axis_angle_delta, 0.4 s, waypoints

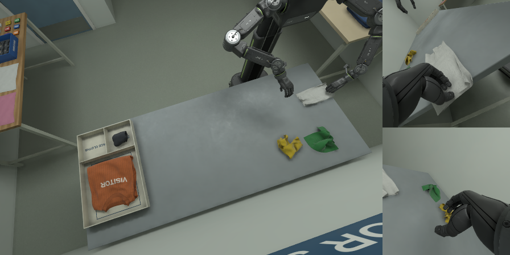R 521 -219 202, 24 10 -97, 90 36 26, 41, tips 13 12 105, 18 65 105, 4 66 106, -10 66 102, -24 67 92. L 513 220 13, 0 -1 -100, -15 99 -1, 12, tips 13 -27 104, 18 -51 106, 3 -52 105, -10 -46 102, -24 -48 92. Base. Camera 945 -894 1187, -35 3 -93, 28 96 -7

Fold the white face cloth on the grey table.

right position: 0.0 0.0 0.0; gripper: 4.1; thumb: 0.0 -0.1 -0.1; index: 0.0 0.0 0.0; middle: 0.0 0.0 0.0; ring: 0.0 0.0 0.1; little: 0.0 0.0 0.0
left position: 0.0 0.0 0.6; rotation: -0.89 0.00 0.46 1.2; gripper: 1.0; thumb: 0.0 0.0 0.0; index: 0.0 0.1 0.0; middle: 0.0 0.1 0.0; ring: 0.0 0.0 0.0; little: 0.0 0.0 0.0
base: 0.0 0.0 0.0
